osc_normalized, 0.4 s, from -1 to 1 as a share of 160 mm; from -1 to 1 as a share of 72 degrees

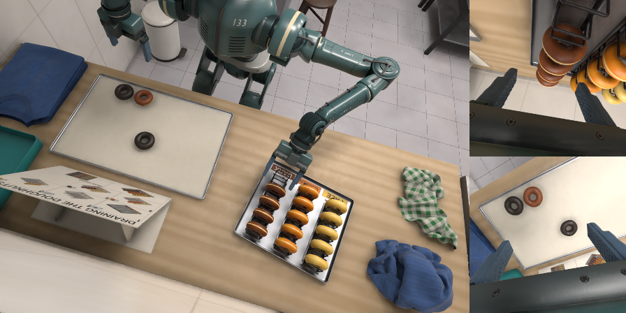R 377 -176 1107, 0 0 -100, 0 100 0, 110. L 454 399 912, 69 -5 -72, 1 100 -6, 86. Base. Camera 821 337 1738, -40 -11 -91, -45 89 9

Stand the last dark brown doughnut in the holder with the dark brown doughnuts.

[0.000, 0.000, 0.000, 0.000, 0.000, 0.000, -1.00, -0.179, -0.591, 0.071, -0.354, 0.015, 0.000, -0.57, 0.000, 0.000, 0.000]
